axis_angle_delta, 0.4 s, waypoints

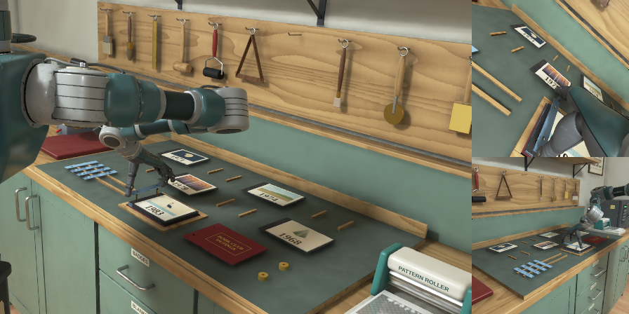R 494 -165 69, 6 0 -100, 82 -57 5, 96, tips 13 -13 123, 24 127 113, 4 115 125, -15 127 113, -28 77 109. Base. Camera -818 -535 612, 95 8 -31, 11 -99 6

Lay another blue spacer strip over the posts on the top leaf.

position: 0.0 -0.1 -1.1; rotation: 0.53 -0.85 -0.05 0.5; thumb: 0.0 0.2 0.1; index: 0.0 0.0 0.0; middle: 0.0 -0.2 0.1; ring: 0.0 -0.1 0.0; little: -0.1 0.1 0.0
base: 0.0 0.1 0.0
